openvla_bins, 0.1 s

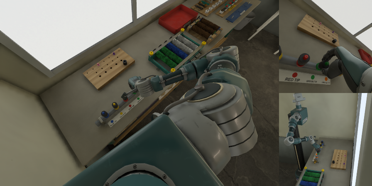R -37 -27 718, -1 39 92, -46 -82 34, 22, tips 9 28 123, 25 64 126, 7 67 126, -10 43 56, -22 41 51. Base. Head -34 66. Camera 752, 0 -40 -91

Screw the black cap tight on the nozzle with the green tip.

128 128 128 128 129 130 20 129 128 128 128 128 128 128 128 128 128 128 128 128 128 128 128 128 128 128 128
